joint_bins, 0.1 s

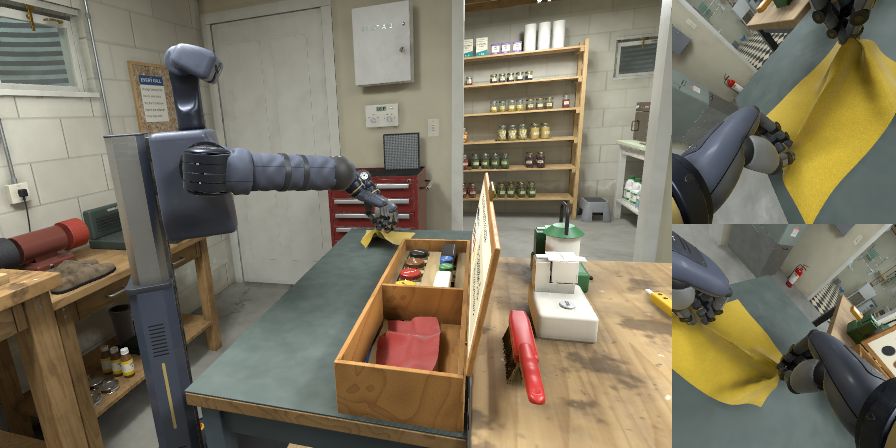R joints 82 -7 -95 64 -134 88 -82, 614 92 58, 3 -1 -100, 92 -39 3, 0, tips 13 48 121, 18 55 125, 2 57 125, -13 51 122, -28 53 110. L joints 70 27 -71 39 102 -56 -54, 713 230 -4, 1 -1 -100, -60 80 -1, 4, tips 15 -34 125, 21 -53 126, 4 -52 125, -13 -51 122, -28 -54 109. Torso joints 714. Base. Camera 40 -1208 432, 30 92 -25, 94 -33 -7

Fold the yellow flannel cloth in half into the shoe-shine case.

128 128 128 128 128 128 128 0 128 128 128 128 128 128 128 128 128 128 128 128 128 128 128 128 128 128 128 128 128 128 0 128 127 128 128 130 128 128 129 128 128 128 128 128 128 128 128 128 128 128
